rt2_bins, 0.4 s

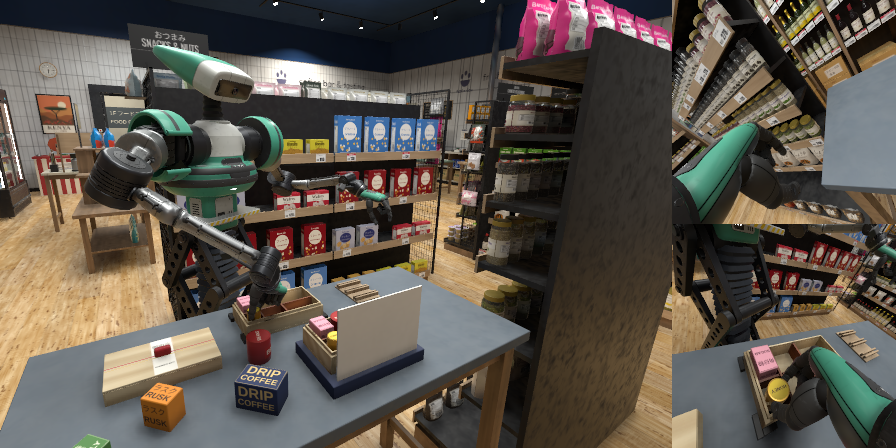R 333 -211 65, -34 -9 -93, -26 97 0, 17, tips 14 25 124, 15 68 125, 6 45 63, -10 43 56, -22 42 51. L 445 415 186, 35 0 -94, -94 2 -35, 27, tips 15 -18 125, 15 -76 126, 6 -43 74, -10 -40 66, -21 -39 59. Base. Camera 892 -828 518, -45 85 -26, 88 47 1

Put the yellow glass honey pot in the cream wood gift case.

0 128 128 128 128 128 128 216 127 110 133 125 146 134 128 128 128 128 128 128 128 128 128 128 128 128 128 128 128 183 128 128 128 128 128 128 128 128 128 128 128 128 128 128 128 128 128 128
